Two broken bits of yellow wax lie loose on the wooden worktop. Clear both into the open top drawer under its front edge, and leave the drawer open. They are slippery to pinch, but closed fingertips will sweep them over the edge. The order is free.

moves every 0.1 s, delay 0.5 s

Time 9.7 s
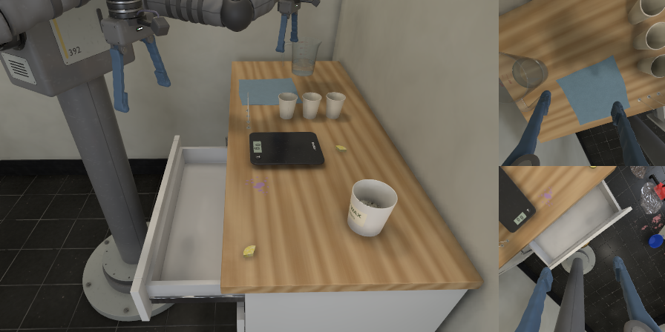C538 R444582414500600500454500411124e392533351 L541604569500600500452500412124e494558503

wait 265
R503503497500500500460
R507507493500501499460
R515514486499502499460
R522520480499503498500
R529526473498503498460
R534531468498504497460
R537533465498504496460
R537534465498504496460
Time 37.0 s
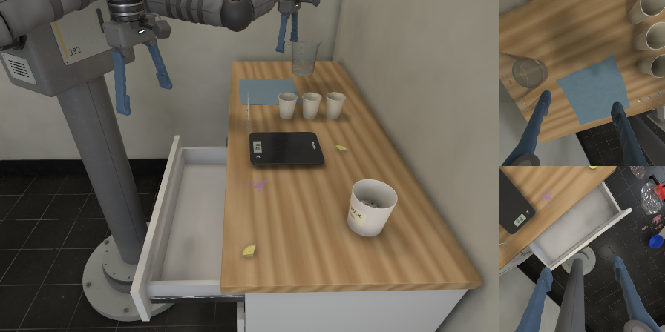C538 R445584413500600500454500411124e392534350 L541604569500600500452500412124e494558503

R537534465498504496460e505521500
R538535465497504496460
R538534464497504496460
R538534464497504496460
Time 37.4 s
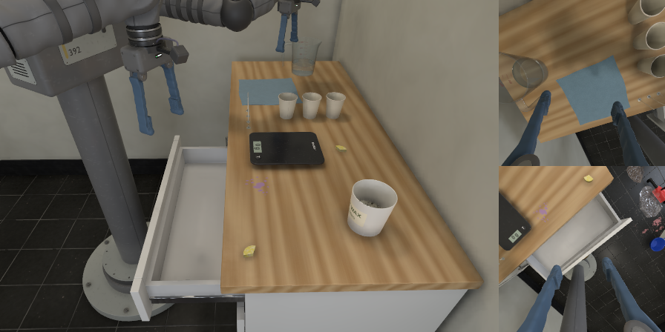C538 R456593403503600498450500413084e392538350 L541604569500600500452500412124e494558503

R538534464498505496460
R538534465498505496472
R539533465498504496500
R539533465497504496500
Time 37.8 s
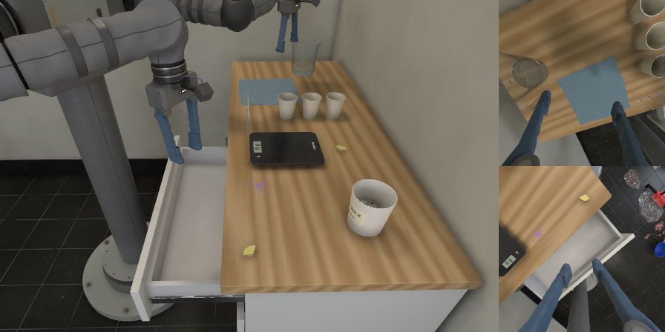C538 R468604391506600496446500416044e393545350 L541604569500600500452500412124e494558503

R539533465497504496500e518523515
R539533465497505495500
R539533464498505495500
R539531465498504496500
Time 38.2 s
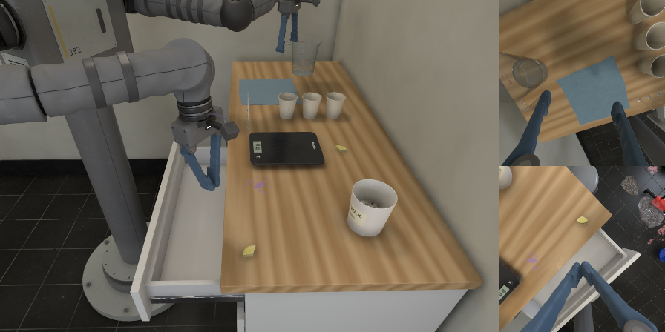C538 R481617378509599493441500419000e398551352 L541604569500600500452500412124e493558503

R537527468498503497500
R532523473
R523517480
R515512488499500498500
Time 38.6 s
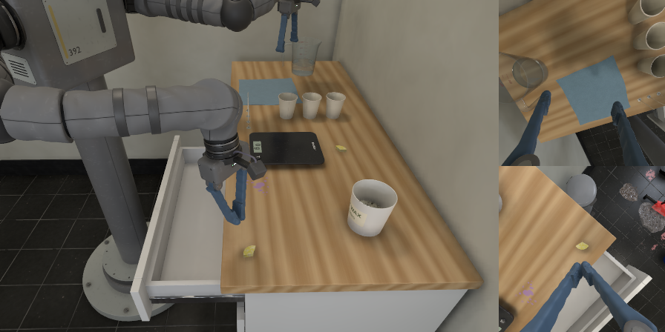C538 R495629365512599490437500422000e405559357 L541604569500600500452500412124e493558503

R509505494
R504502498
hold
hold
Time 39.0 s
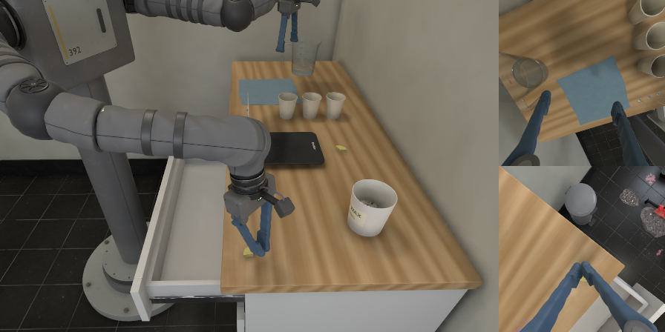C538 R509640352514598488434500425000e416564368 L541604569500600500452500412124e493558503

hold
hold
R500501500
R499503501
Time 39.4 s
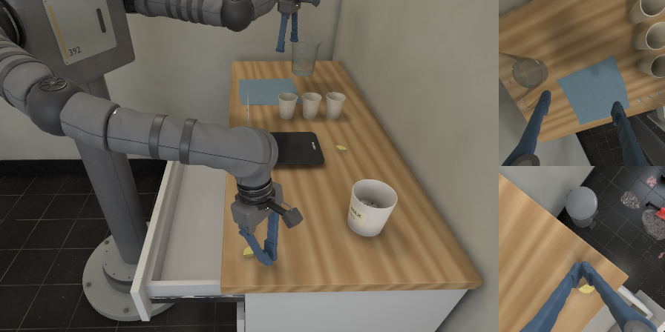C538 R512642350516598487434501425000e420566374 L541604569500600500452500412124e493558503

R498504501
R498505501
R498505500
R498505500
R498505500
R498505501
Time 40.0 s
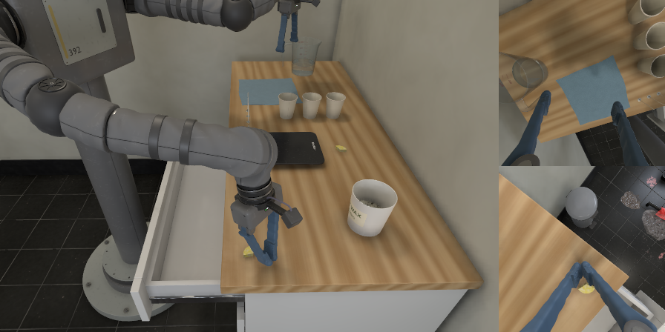C538 R512643350516598487434501425000e420566373 L541604569500600500452500412124e494558503

R499505501
R500506500
R500506500
R500500500
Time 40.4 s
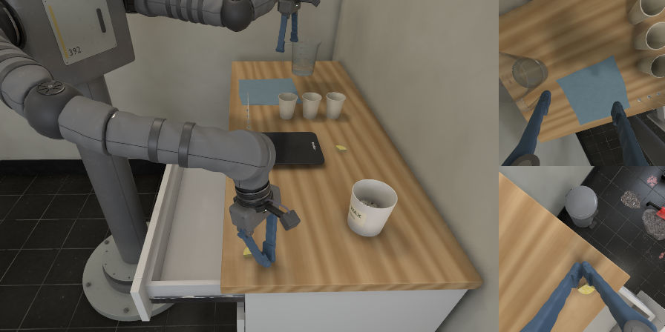C538 R511645350516598487434501425000e419567373 L541604569500600500452500412124e494558503

hold
hold
hold
hold
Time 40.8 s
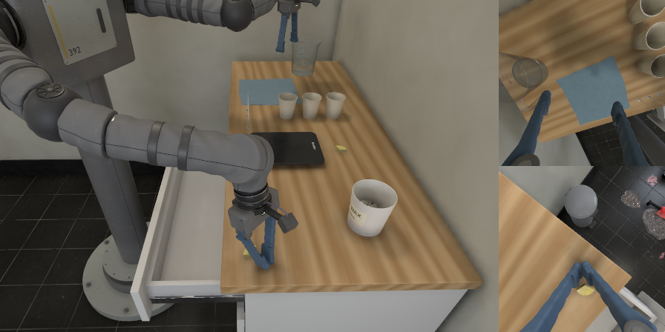C538 R510646350516598487434501425000e419568373 L541604569500600500452500412124e494558503

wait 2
R498500503501500501500
R495499505501499502500
R491499508502499503500
R489499509502499503500
R487500511502500503500
R485500512
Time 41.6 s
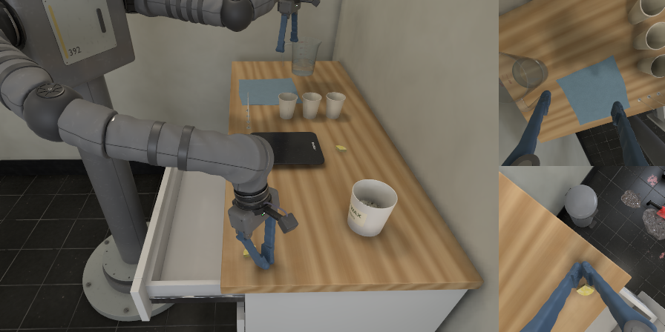C538 R510646350516598487434501425000e419568373 L541604569500600500452500412124e494558503

R483500514501500502500
R481500515
R480500518
R477500519
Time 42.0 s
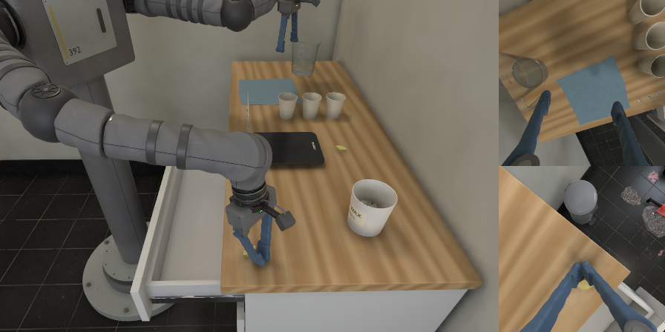C538 R508646353513599489435500424000e418568371 L541604569500600500452500412124e494558503

R476500520
R476500519
R478500519
R479500518
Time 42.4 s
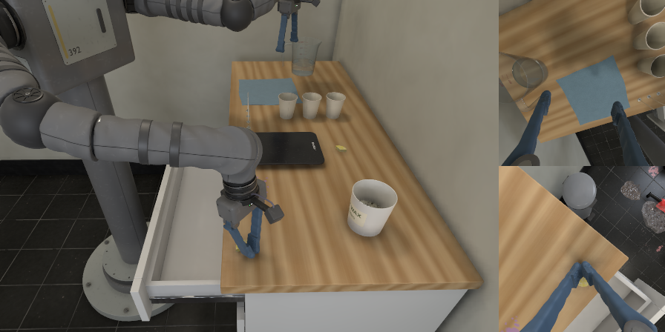C538 R502646358511599490435500424000e412567365 L541604569500600500452500412124e494558503

R483500515
R487501510
R493501506501500501500e496504498
hold
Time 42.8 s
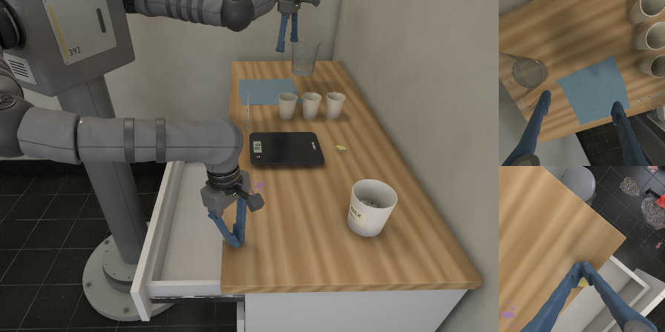C538 R494646365511599490435500424000e405567359 L541604569500600500452500412124e494558503

hold
hold
hold
hold
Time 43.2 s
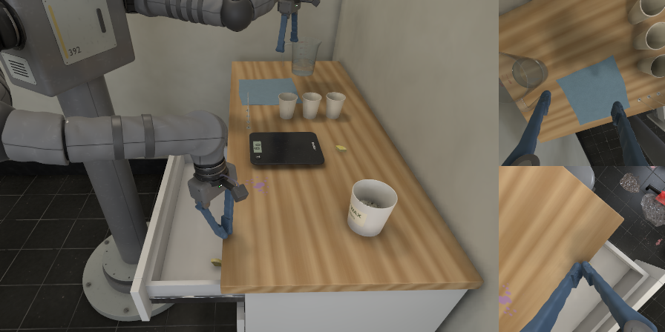C538 R487646370511599490435500424000e400567356 L541604569500600500452500412124e494558503

hold
hold
hold
hold
hold
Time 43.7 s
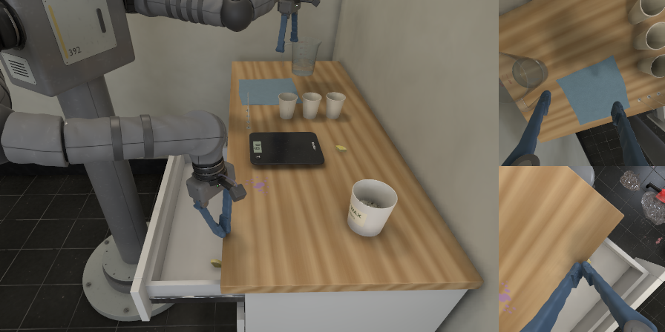C538 R486646371510599491435500424000e400568355 L541604569500600500452500412124e494558503

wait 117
R500499500 L500500499500500500460
R499495500 L502501495500500500460
R498490499500500500540 L504503488500499499460
R496480498500500500540 L508506475499498498500
R493470496500500500540 L512509463499497497500
R488460493500500500540 L517512451498497497460
R483454488500500500540 L519513444498497496460
R478453483500500500540 L520514440498497496460
R475456479500500500540 L520515439498496496460
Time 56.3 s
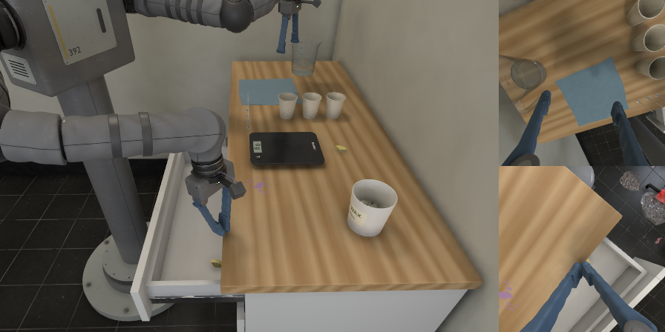C538 R486644371510599491435500424000e400567355 L542605566501600500453501412121e493559502

R475463478501500501540 L520515440498496496460
R478471480501500501540 L520515440498496495460
R483481485500500501528 L520514439498496495460
R488488489 L520515439498496495467
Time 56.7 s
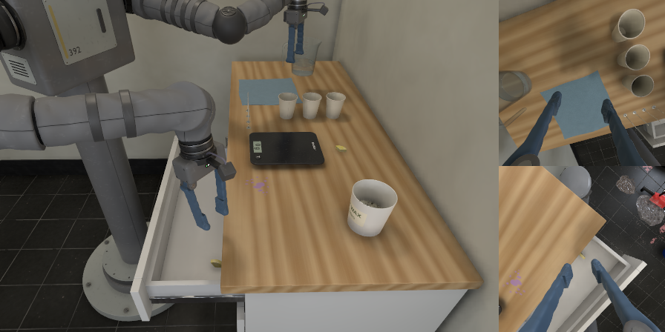C538 R481629368511599490435500424046e395559351 L548609548505600498456501410084e489565494

L521515440498497495500
L521515440497497495500e488513492
L521514440497496495500
R500500500 L521515440497496495500
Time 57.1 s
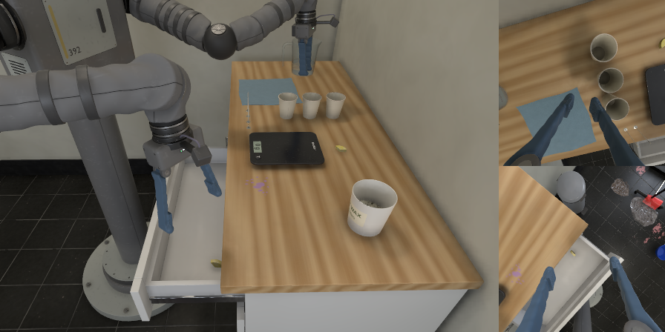C538 R473616360511599491435500424123e386551346 L555614526510599497461501408028e482574486

L521518441498496495500
L522521443498496495500
L524526445498496494500
L525529449497497494500
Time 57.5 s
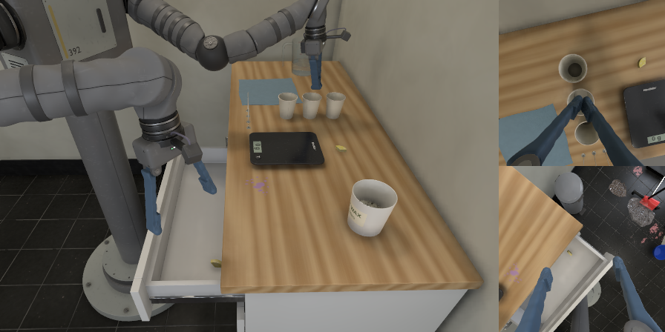C538 R470614358510599491435500424124e382549344 L562620504516599496465501406000e477581483

L523532457498498495500
L521530465
L516524476499499498500
L512517486
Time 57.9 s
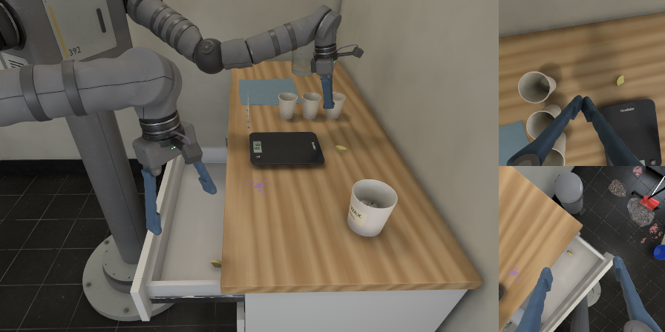C538 R470614358510599491435500424124e382549344 L569627482521598495470501405000e475583482

L507508494
hold
L502500500
hold
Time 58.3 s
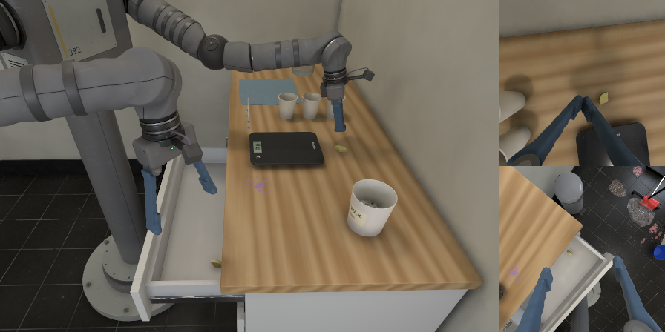C538 R470614358510599491435500424124e382549344 L577638467524597494473501404000e478581484

hold
hold
hold
hold
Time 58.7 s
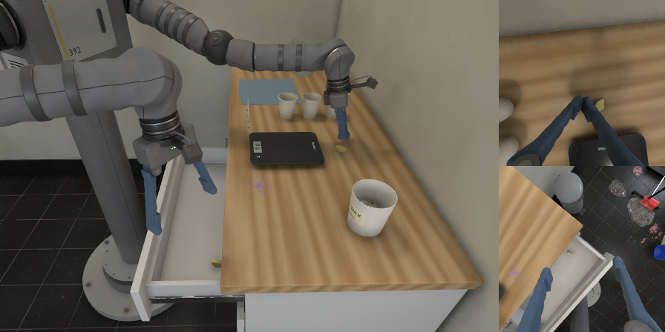C538 R470614358510599491435500424124e382549344 L579642464525597493473501404000e481578487

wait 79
Le500505503
Le501509507
Le502510510
L500500500e503511512
Le504511514
Le503509512
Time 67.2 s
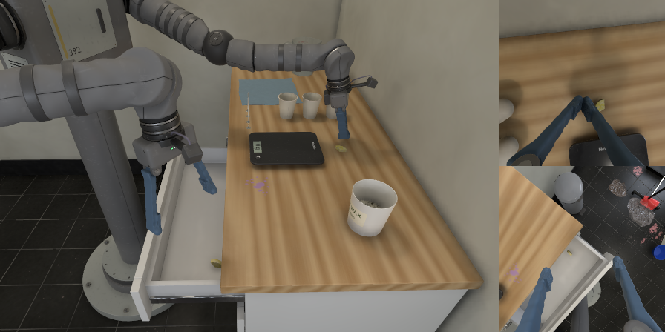C538 R470614358510599491435500424124e382549344 L579642464526596493473500404000e481578488

L500503499
L499508497
L498511493499500500500
L497511491
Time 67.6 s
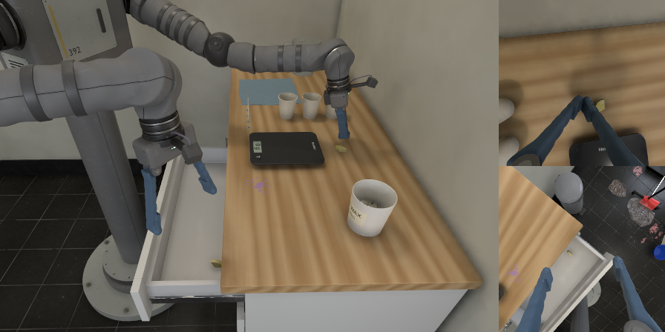C538 R470614358510599491435500424124e382549344 L579641464526596494473501404000e482581490

L496508488499500499500
L496504484498501498500
L496500480497501498500
L495499478497501498500
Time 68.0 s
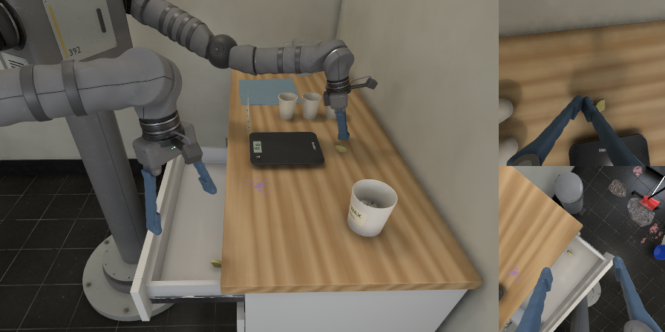C538 R470614358510599491435500424124e382549344 L579643464526596493473501404000e483583493

L495500475497501498500
L493500472497502498500
L494500472498505497500
L496499473500511496500
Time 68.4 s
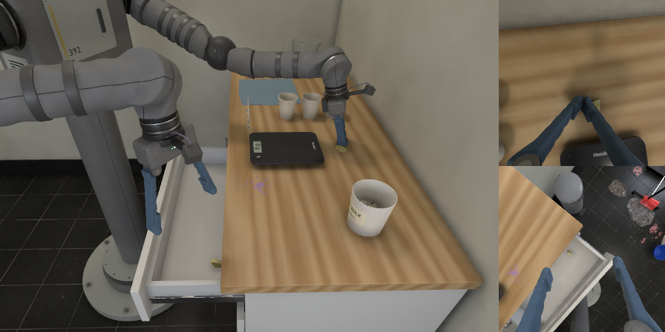C538 R470614358510599491435500424124e382549344 L577646459527596492473499404000e481584492

L496500475502516496500
L496500476504519495500e498498496
L495500476506520494500
L495499478507520493500
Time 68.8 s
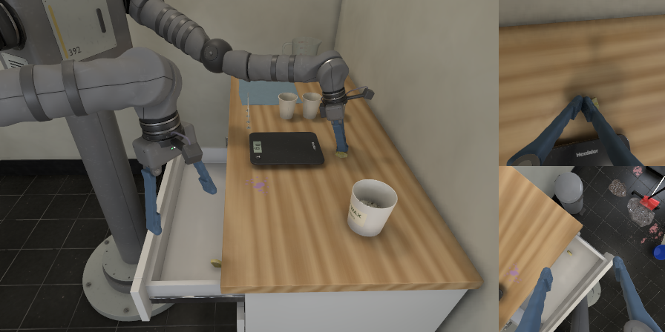C538 R470614358510599491435500424124e382549344 L575646451529595488471496404000e479585488

L493500478507520494500
L492500480507519494500
L490502480508520495500
L488502481508520495500
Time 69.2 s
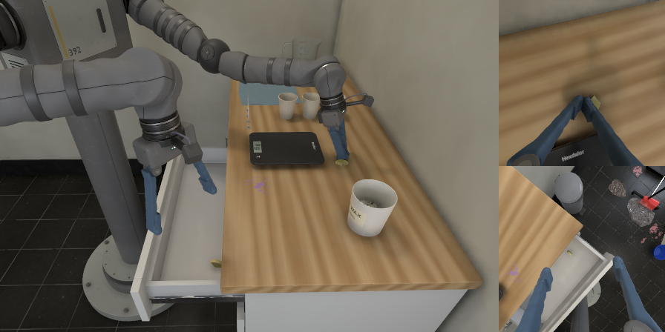C538 R470614358510599491435500424124e382549344 L574646442531594485458499409000e477584485

L487502482508521497500
L485501482507521498500
L483501483506521499500
L481501483506521500500
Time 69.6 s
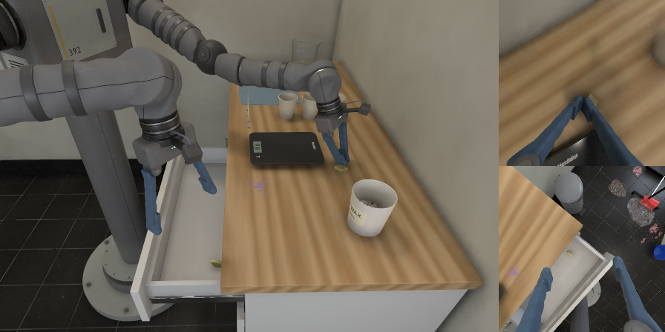C538 R470614358510599491435500424124e382549344 L571645433535592484435512425000e475584483

L478502485505521501500
L476501486504520502500e494508499
L473500489503517503500e491514500
L470500491502513504500e488516499
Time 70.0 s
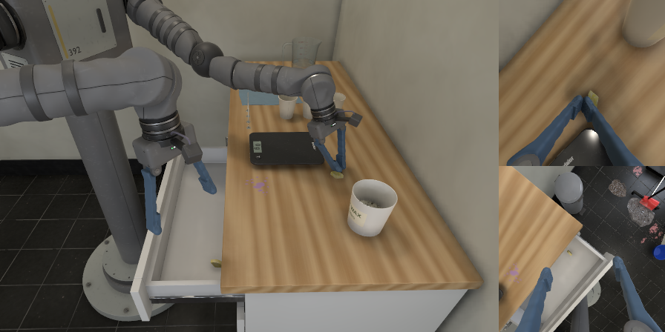C538 R470614358510599491435500424124e382549344 L567645427535592484420521443000e472585480

L463501491502508505500e482520496
L456501492501503506500e481524499
L451501492502501507500e483527505
L449501492502500508500e485525507
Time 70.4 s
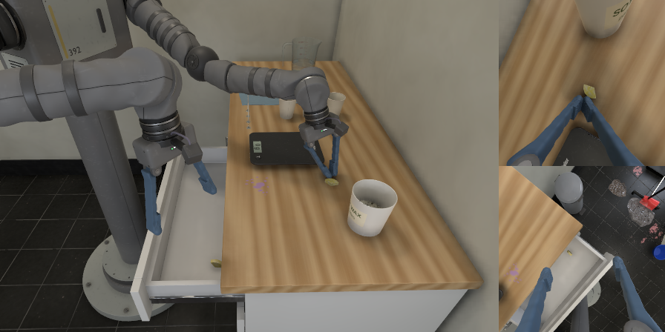C538 R470614358510599491435500424124e382549344 L559645421530594482407524471000e469587477

L449501492502500508500e487521506
L448501492502500508500e489519507
L449501492502500508500e489517506
L449501492502500507500e488515504
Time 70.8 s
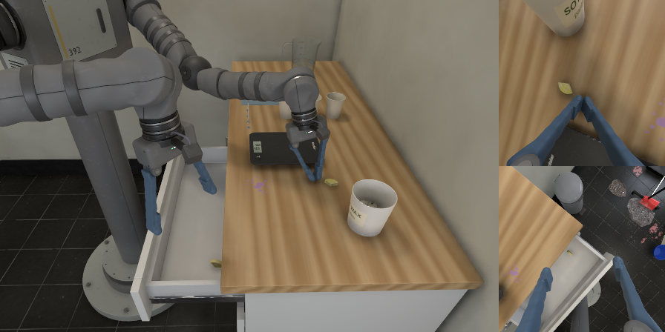C538 R470614358510599491435500424124e382549344 L548645418524595481404520483000e463595477

L450501492502500505500e488516506
L450501492e489517509
L454501493501500502500e489516509
L459501494
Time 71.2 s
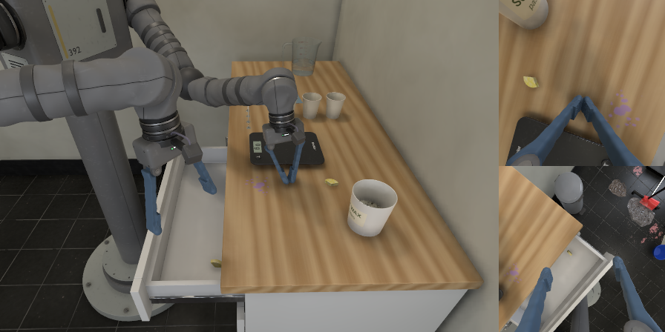C538 R470614358510599491435500424124e382549344 L527646415514597483402512484000e457604479

L464500495
L469500495e491509505
L475500496e498506506
L482501497e502504507
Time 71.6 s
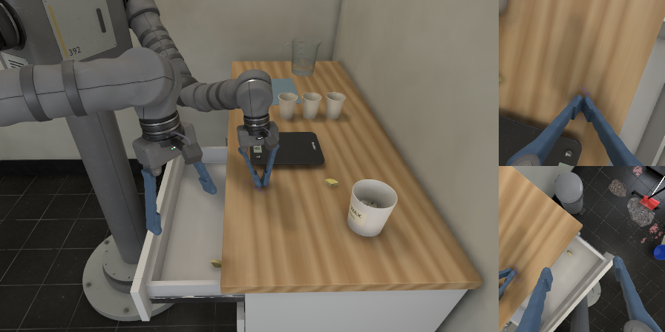C538 R470614358510599491435500424124e382549344 L508646412509598485401506484000e452610482

L488500498
hold
hold
hold
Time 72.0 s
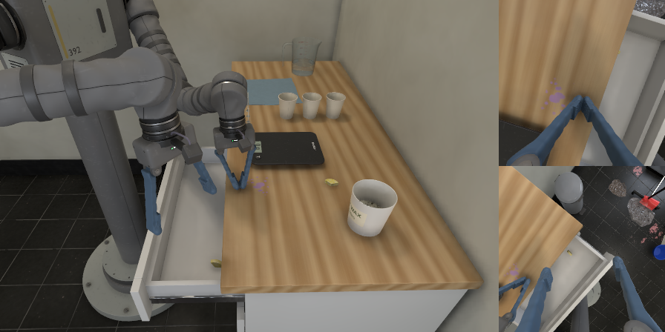C538 R470614358510599491435500424124e382549344 L494646410508599485401506484000e447615484

hold
hold
hold
hold
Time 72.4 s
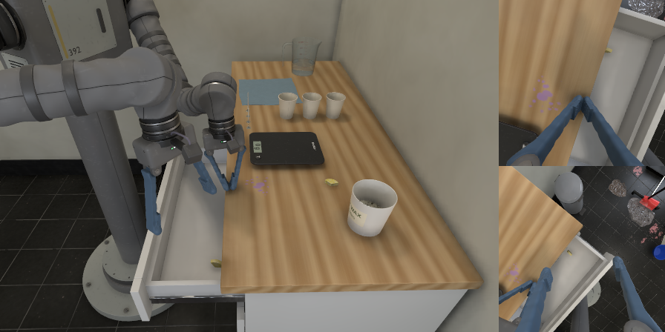C538 R470614358510599491435500424124e382549344 L489646409508599485401505484000e448616486

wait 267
L501498500501501499500
L503496501502503498500
L508492501503507497500
L512490501504511496500
L517487501506514494500
L520487502507517493500
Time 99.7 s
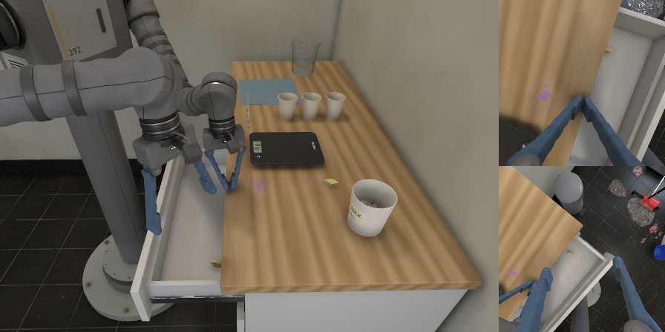C538 R470614358510599491435500424124e382549344 L489646409507599485401505484000e448616486

L524489502508518493500
L526491502508518493500e521482500
L527493502508518492500
L527494502508518492500
